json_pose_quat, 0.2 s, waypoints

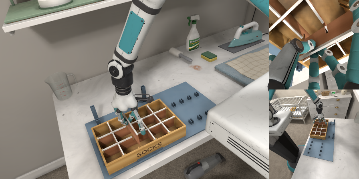R 471 300 139, -2 9 -100, 13 99 8, 1, tips 0 -8 147, 89 -29 145, 6 7 147, -5 6 149, -89 -30 145. Camera -40 501 712, 71 -36 -61, -53 -84 -13
{"arm": {"position": [0.471, 0.300, 0.139], "rotation": [0.012, -0.065, -0.997, -0.042], "gripper": 0.001, "thumb": [0.000, -0.008, 0.147], "index": [0.089, -0.029, 0.145], "middle": [0.006, 0.007, 0.147], "ring": [-0.005, 0.006, 0.149], "little": [-0.089, -0.030, 0.145]}}

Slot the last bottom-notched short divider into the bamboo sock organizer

{"arm": {"position": [0.472, 0.301, 0.124], "rotation": [0.001, -0.064, -0.997, -0.041], "gripper": 0.020, "thumb": [0.002, 0.016, 0.129], "middle": [-0.008, -0.011, 0.132], "ring": [0.012, -0.021, 0.126]}}
